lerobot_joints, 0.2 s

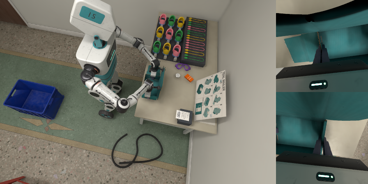R joints 82 27 -104 91 78 -71 65, 483 -110 817, 8 0 -100, 4 -100 0, 9. L joints 45 18 -53 85 45 -101 50, 481 110 795, 1 0 -100, 4 -100 0, 3. Torso joints 387. Base. Camera 491 -687 2159, -8 41 -91, 97 24 2
{"right_j1.pos": 81.7, "right_j2.pos": 26.9, "right_j3.pos": -103.8, "right_j4.pos": 91.3, "right_j5.pos": 77.6, "right_j6.pos": -70.9, "right_j7.pos": 65.3, "right_grip.pos": 7, "left_j1.pos": 45.1, "left_j2.pos": 17.9, "left_j3.pos": -52.8, "left_j4.pos": 85.0, "left_j5.pos": 44.9, "left_j6.pos": -101.0, "left_j7.pos": 50.2, "left_grip.pos": 2, "t1.pos": 386.7, "forward.pos": 0.0, "left.pos": 0.0, "turn_left.pos": 0.0}

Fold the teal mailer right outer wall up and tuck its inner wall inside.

{"right_j1.pos": 80.2, "right_j2.pos": 25.4, "right_j3.pos": -103.8, "right_j4.pos": 86.9, "right_j5.pos": 79.8, "right_j6.pos": -71.0, "right_j7.pos": 62.0, "right_grip.pos": 6, "left_j1.pos": 44.5, "left_j2.pos": 17.8, "left_j3.pos": -53.3, "left_j4.pos": 84.2, "left_j5.pos": 44.5, "left_j6.pos": -99.8, "left_j7.pos": 49.8, "left_grip.pos": 14, "t1.pos": 385.7, "forward.pos": 0.0, "left.pos": 0.1, "turn_left.pos": 0.0}
